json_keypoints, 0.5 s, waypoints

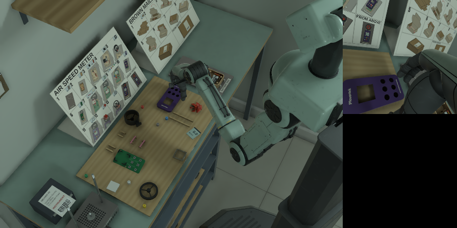R 639 -64 853, 1 4 -100, 94 -34 -1, 83, tips 20 5 149, 31 108 150, 8 107 150, -13 49 79. Base. Camera -284 667 2288, 47 -35 -81, -61 -79 -1
{"arm": {"points": [638.1, -68.4, 972.5, 590.7, -46.6, 852.8, 687.3, -81.5, 852.3], "thumb": [19.7, 5.3, 148.8], "index": [30.8, 107.9, 150.1], "middle": [8.3, 106.6, 149.7], "ring": [-13.5, 48.8, 79.4]}, "base": [0.0, 0.0, 0.000]}

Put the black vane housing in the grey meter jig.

{"arm": {"points": [659.1, 86.0, 972.3, 628.0, 127.2, 852.5, 691.4, 46.9, 852.1], "thumb": [19.5, 5.7, 148.8], "index": [30.3, 107.5, 150.0], "middle": [8.3, 107.1, 149.6], "ring": [-13.5, 48.2, 79.5]}, "base": [0.1, 0.0, 0.001]}
